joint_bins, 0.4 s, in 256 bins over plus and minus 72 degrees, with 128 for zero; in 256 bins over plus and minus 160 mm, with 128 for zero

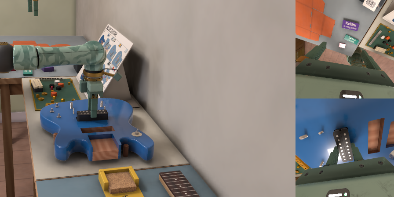R joints 107 78 -94 79 -123 109 -24, 482 -560 81, 0 2 -100, -17 -99 -2, 39. L joints 146 53 -111 94 163 -130 86, 489 320 292, 0 0 -100, 0 -100 0, 110. Torso joints 233. Base. Camera -8 -1820 627, 46 82 -34, 88 -47 7

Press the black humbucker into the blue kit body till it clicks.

126 128 128 128 129 125 129 71 128 128 128 128 128 128 128 255 128 128 128 128
